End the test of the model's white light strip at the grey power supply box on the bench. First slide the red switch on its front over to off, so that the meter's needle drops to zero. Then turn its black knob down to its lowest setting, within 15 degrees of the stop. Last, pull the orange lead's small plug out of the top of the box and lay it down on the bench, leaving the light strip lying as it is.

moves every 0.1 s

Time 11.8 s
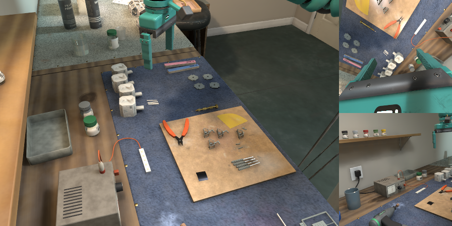C540 R494593418500600500455500411110e540535445

R501499499500500500484
R497499496498498502500
R490498490495495506469
R483498483491492510500
R478496477488489513476
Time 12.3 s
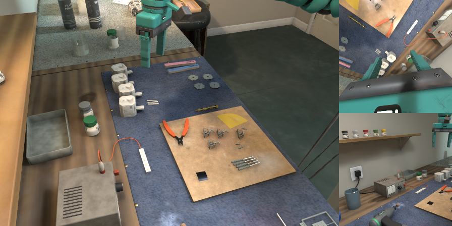C540 R488592412491599490464487408069e540538446

R475496472485488516500
R475498468484488518484
R475502466482490520500
R478511464481492520485
R481522465482494519500
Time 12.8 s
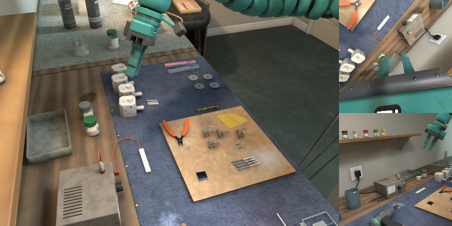C540 R475595395465584459490453412031e542556449

R486535468485497517484
R493538473490499513500
R499533479495499510500
R502528483499499509500e515529489
R502524484501499509485e516535478
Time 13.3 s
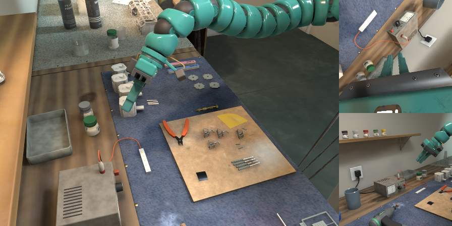C540 R473613384452571449503443418005e549577446

R501518484504500510500e519537465
R501514485508501511500e522532458
R502512486510502512500e523525458
R502510486513500514500e524522458
R501505485517498517500e524521454
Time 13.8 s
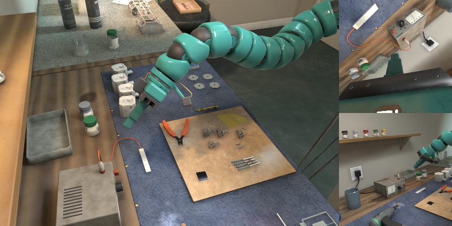C540 R473619376437567460515459410000e561593426

R502504485520497518500e525521454
R504504487521497517500e524520458
R506504489518498514500e521519465
R506503492515498510500e515515474
R505502494512499507500
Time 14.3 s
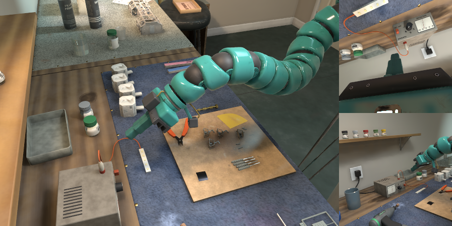C540 R475622371424560476526494404000e572602407

R504500496508500505500
R503500498504500502500
R502499500502500501500
hold
hold
R501499499
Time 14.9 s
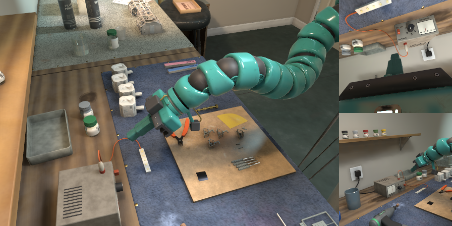C540 R475622370422559479526500403000e574604404

hold
hold
R501504500e500506500
R501513500e500514500
R501521500e501521500
R501523499e501522501
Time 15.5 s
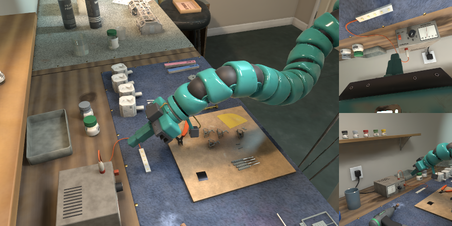C540 R475629370422559479526500403000e574609404

R501523499e501523501
R501520500e500522500
R502516500e500519500
R502508500e500512499
hold
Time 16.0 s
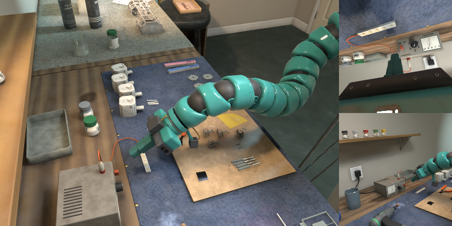C540 R476638370422559479526500403000e574619404

hold
hold
hold
R494508498500500499500
R487516495
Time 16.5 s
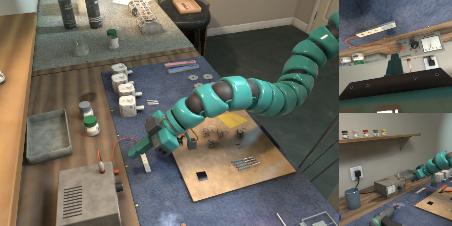C540 R473640370422559479526500403000e573619405

R484519495500500498500
R486517495500500498500
R487512496500500498500
R490511496500500498500
R494507495500500498500
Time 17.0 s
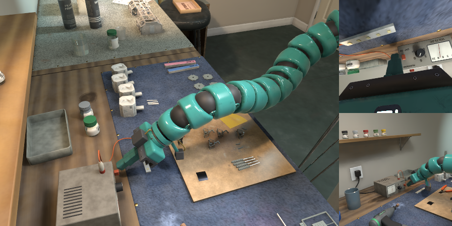C540 R466648367424562480525500403000e562618408

R499502493
R502500491
R504501489
R504500489
R504500490
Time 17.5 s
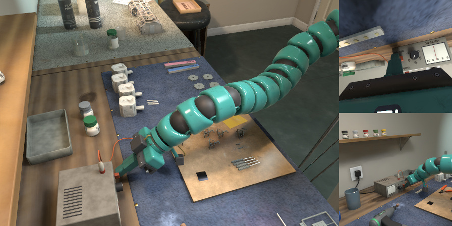C540 R466648363425563480525500403000e561616406

R503499493
hold
hold
hold
hold
